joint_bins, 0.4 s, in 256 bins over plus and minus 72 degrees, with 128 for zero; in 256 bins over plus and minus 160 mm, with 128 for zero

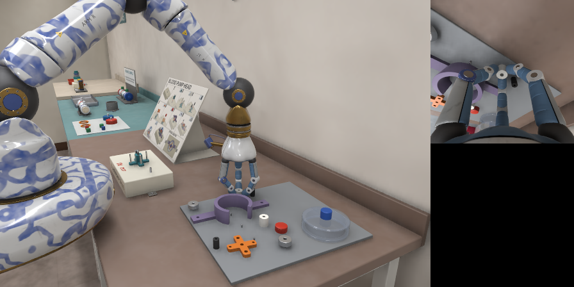R joints -20 49 -31 101 37 40 -32, 534 -26 31, 0 0 -100, 100 0 0, 17, tips 0 -16 147, 14 8 148, -15 9 147. Torso joints 574. Base. Camera 135 -679 411, 43 85 -31, 89 -46 -2

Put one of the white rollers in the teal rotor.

127 126 127 129 127 129 129 2 128 132 127 123 125 126 129 128 126 128 128 128 128
